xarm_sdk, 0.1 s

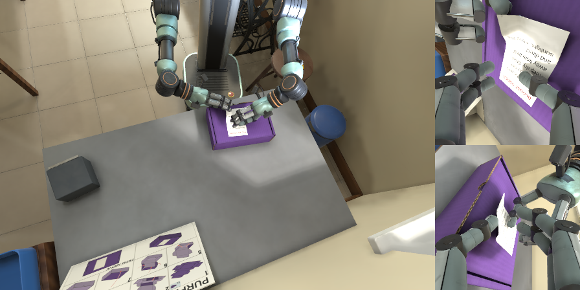R 586 -59 115, 23 91 -34, 35 25 90, 23, tips 0 -21 145, 12 20 146, -12 20 147. L 649 -16 103, 19 -69 -70, -17 68 -71, 31, tips 0 24 144, 12 -25 147, -12 -24 147. Base. Camera 1000 -217 895, -32 13 -94, 10 99 11
right.set_servo_cartesian([585.7, -58.6, 114.9, 110.9, -15.3, 160.0])
right.set_gripper_position(157)
right.move_thumb(0.0, -20.5, 145.4)
right.move_index(11.5, 19.9, 146.4)
right.move_middle(-11.5, 19.7, 146.7)
left.set_servo_cartesian([649.1, -16.5, 103.2, -134.6, 1.0, -165.1])
left.set_gripper_position(208)
left.move_thumb(0.0, 23.5, 144.0)
left.move_index(11.5, -24.5, 146.7)
left.move_middle(-11.5, -24.4, 146.7)
base.move(0.0, 0.0, 0.0)

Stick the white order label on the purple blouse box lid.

right.set_servo_cartesian([581.8, -64.9, 112.9, 110.8, -15.4, 160.1])
right.set_gripper_position(165)
right.move_thumb(0.0, -21.2, 145.6)
right.move_index(11.5, 20.0, 146.3)
right.move_middle(-11.5, 20.0, 146.8)
left.set_servo_cartesian([646.8, -13.2, 86.1, -135.1, 0.3, -165.2])
left.set_gripper_position(424)
left.move_thumb(0.0, 55.6, 147.0)
left.move_index(11.5, -24.5, 146.8)
left.move_middle(-11.5, -24.3, 146.8)
